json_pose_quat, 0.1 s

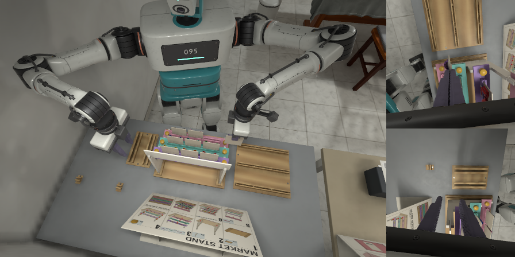R 420 -270 1072, -1 -1 -100, -90 43 0, 40. L 405 139 1017, 0 0 -100, 96 -29 0, 1. Base. Camera 723 -49 1730, -47 4 -88, 12 99 -2
{"right": {"position": [0.420, -0.270, 1.072], "rotation": [0.005, 0.536, -0.844, 0.001], "gripper": 0.040}, "left": {"position": [0.405, 0.139, 1.017], "rotation": [0.000, 0.803, 0.595, 0.002], "gripper": 0.001}, "base": [0.000, 0.000, 0.000]}

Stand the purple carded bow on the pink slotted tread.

{"right": {"position": [0.420, -0.270, 1.071]}, "left": {"position": [0.375, 0.102, 1.023], "rotation": [0.000, 0.803, 0.595, -0.001], "gripper": 0.000}}
